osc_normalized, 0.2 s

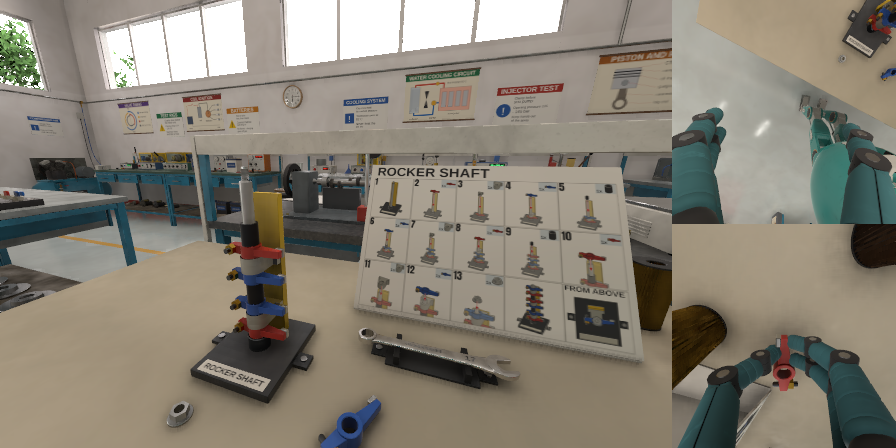R 533 -497 41, -2 7 -100, -96 -27 1, 6, tips 0 -11 145, 12 11 146, -12 13 147. L 271 381 344, 0 1 -100, 16 -99 -1, 126, tips 0 75 145, 12 -74 147, -12 -74 147. Base. Head 5 15. Camera 201 8 283, 96 8 -26, 9 -100 0

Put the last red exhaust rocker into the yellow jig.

[0.001, -0.001, 0.020, 0.000, 0.000, 0.000, 1.00, 0.000, 0.041, -0.033, 0.000, -0.028, -0.019, 0.000, -0.028, -0.021, 0.000, 0.000, 0.000, 0.000, 0.000, 0.000, -1.00, 0.000, 0.000, 0.000, 0.000, 0.000, 0.000, 0.000, 0.000, 0.000, 0.000, 0.000, 0.000, 0.000, 0.000]
